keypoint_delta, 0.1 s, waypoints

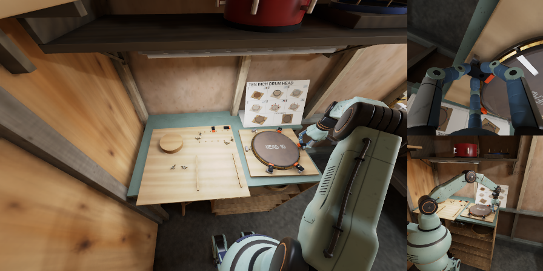R 595 643 474, 0 100 2, -100 0 -3, 21, tips 0 -17 146, 17 9 146, -17 9 146. Base. Head -5 50. Camera 707, 0 77 64, 100 0 0

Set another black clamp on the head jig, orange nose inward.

R500506500484500499516500501t500511494i482492491m518491489 B500500500 E500500
